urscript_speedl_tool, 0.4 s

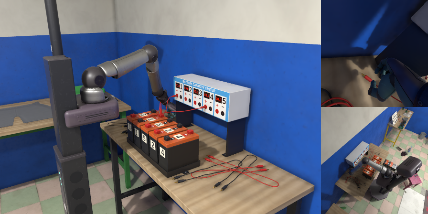R 87 648 1671, 1 100 6, 97 0 -23, 12, tips 17 28 106, 17 66 108, 6 44 74, -10 40 66, -22 39 59. Base. Camera 1502, -1 32 95, 100 2 0

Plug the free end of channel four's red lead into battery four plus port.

speedl(in_tool([-0.003, 0.001, 0.024, -0.01, 0.00, 0.13]), a=5)
rq_move(223)
set_thumb([0.000, 0.000, 0.000])
set_index([0.000, 0.000, 0.000])
set_middle([0.000, 0.000, 0.000])
set_ring([0.000, 0.000, 0.000])
set_little([0.000, 0.000, 0.000])
set_base([0.000, 0.000, 0.000])
